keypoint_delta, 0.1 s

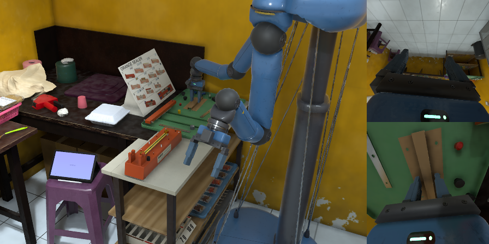R 89 900 2095, 0 100 -1, -92 1 39, 36. L 66 654 995, -35 82 -44, 78 0 -62, 94. Base. Camera 932, 1 45 89, 100 -2 0

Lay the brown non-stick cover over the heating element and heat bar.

R500510500500501500500500500 L500500500 B500500500
